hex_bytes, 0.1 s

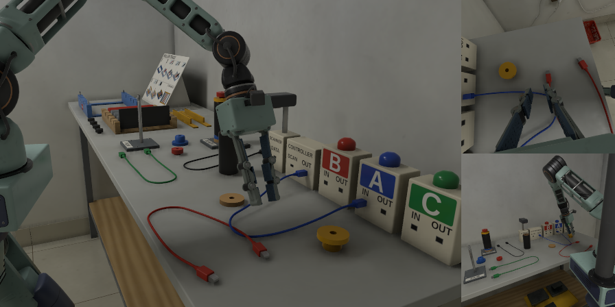R 64 295 721, 22 91 -35, -84 0 -53, 30. Base. Camera 1244, 0 29 96, 100 0 0

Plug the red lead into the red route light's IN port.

84C8768867C07FA896C87800800800
